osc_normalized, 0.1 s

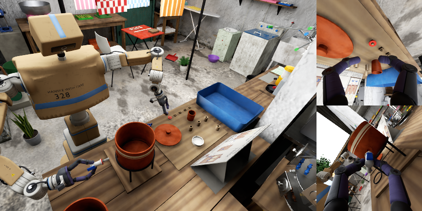R 499 -75 165, 20 97 14, 55 1 -84, 14, tips 0 -15 145, 0 15 146. L 345 523 89, 31 35 -88, -73 68 1, 40, tips 0 29 130, 0 -28 131. Base. Camera 970 -132 907, -57 50 -65, 60 79 9

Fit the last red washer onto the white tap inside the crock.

[0.000, 0.000, 0.000, 0.000, 0.000, 0.000, 1.00, 0.000, 0.000, 0.000, 0.000, 0.000, 0.000, -0.005, 0.030, -0.045, 0.010, -0.012, 0.060, 0.37, 0.000, 0.000, 0.000, 0.000, 0.000, 0.000, 0.000, 0.000, 0.000]
